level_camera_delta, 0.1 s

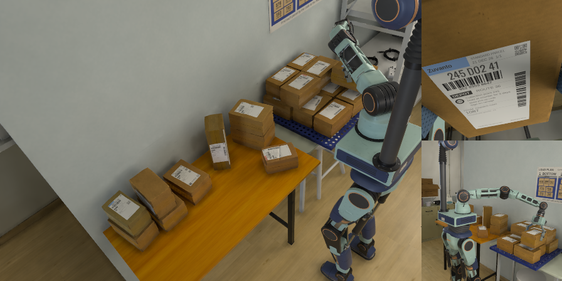R 628 1112 1549, 28 91 -31, 73 0 68, 132. Base. Camera 2027, -11 68 72, 99 16 0

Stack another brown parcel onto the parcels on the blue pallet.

R499504501500500500494 B500500500
